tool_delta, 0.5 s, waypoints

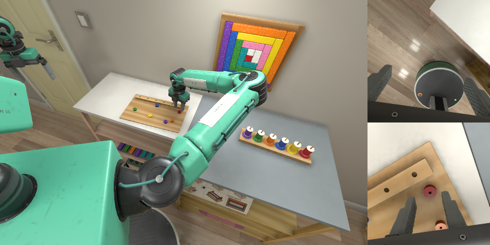R -14 703 687, -1 100 0, 81 0 -58, 39. L -625 457 614, 0 100 0, 98 0 17, 110. Base. Camera 753, 2 77 63, 100 -2 0

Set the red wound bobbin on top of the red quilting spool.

R501503527500500500500 L500500500500500500500 B500500500
